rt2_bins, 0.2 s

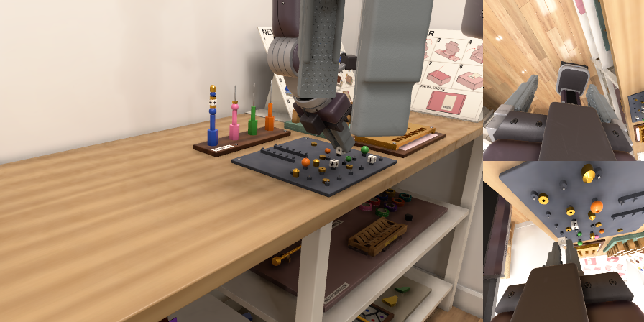R 257 -298 67, -58 -30 -75, 49 -87 -2, 13. L 470 198 254, 0 0 -100, 0 -100 0, 94. Base. Camera 576 457 303, -15 -93 -33, -99 15 3

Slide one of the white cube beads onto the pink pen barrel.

0 132 123 130 135 121 102 231 128 128 128 128 128 128 0 128 128 128
